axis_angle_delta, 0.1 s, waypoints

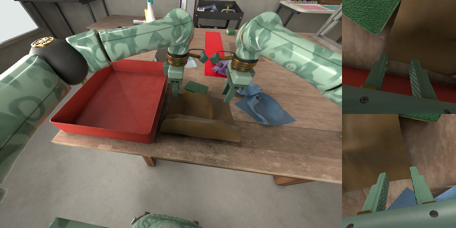R 617 -159 46, -1 0 -100, 100 0 -1, 34. L 621 41 47, 0 1 -100, -100 1 0, 34. Base. Head 8 52. Camera 249 10 364, 61 9 -79, 14 -99 0

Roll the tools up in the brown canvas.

right position: 0.0 0.1 -3.1; rotation: -0.12 -0.14 0.98 0.5
left position: 0.1 -0.1 -3.1; rotation: -0.74 -0.58 -0.34 0.7
base: 0.0 0.0 -0.1
head: 0.2 0.0
